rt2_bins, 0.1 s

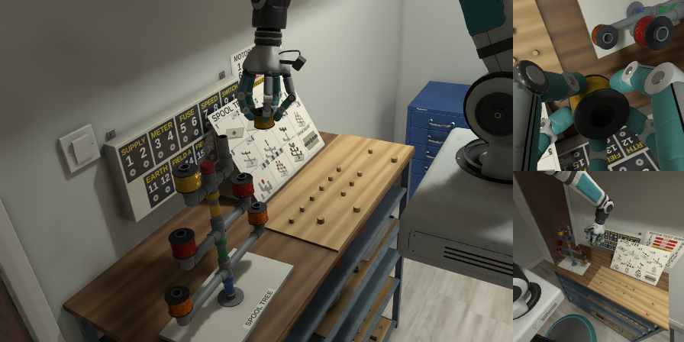R 552 -36 358, -2 31 -95, 94 34 9, 42, tips 0 -30 146, 29 -10 146, 17 24 146, -17 22 146, -28 -10 146. Base. Camera 12 757 767, 51 -70 -50, -84 -54 -10

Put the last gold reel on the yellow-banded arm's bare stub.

0 127 143 140 128 128 128 210 128 128 128 128 128 128 128 128 128 128 128 128 128 128 128 128 128 128
